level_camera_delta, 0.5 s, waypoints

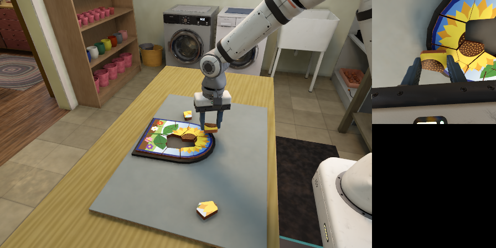R 81 473 625, 0 100 1, -99 0 -13, 45. Camera 539, 0 60 80, 100 1 0

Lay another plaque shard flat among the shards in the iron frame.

R421510451499496500496
